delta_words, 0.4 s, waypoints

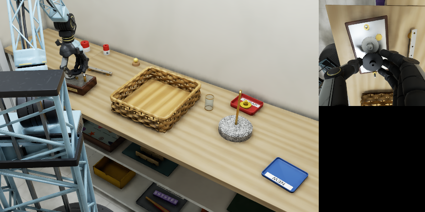R -466 980 1624, 2 100 2, 62 -3 79, 52, tips 0 -36 176, 30 30 178, 0 39 179, -30 31 177. Base. Camera 1887, -1 60 80, 100 2 0

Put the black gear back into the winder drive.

R left 1 down 10 close 15t500506499i500501500m500490498r500501500 B500500500
